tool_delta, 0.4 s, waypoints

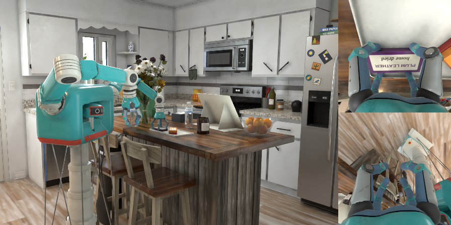R -171 219 1403, 6 98 18, -84 -4 54, 40, tips 0 -27 123, 26 0 123, 0 27 123, -26 0 123. L -67 392 2217, 1 100 -1, 99 -1 -11, 80, tips 0 48 123, 47 0 123, 0 -45 123, -44 0 123. Base. Camera 1340, 0 12 99, 100 0 0

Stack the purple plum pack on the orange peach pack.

R500500500500500500501t500500499i499500499m500500500r499500500 L500500478500500501485t500484498i475500495m500525495r523500495 B500500500
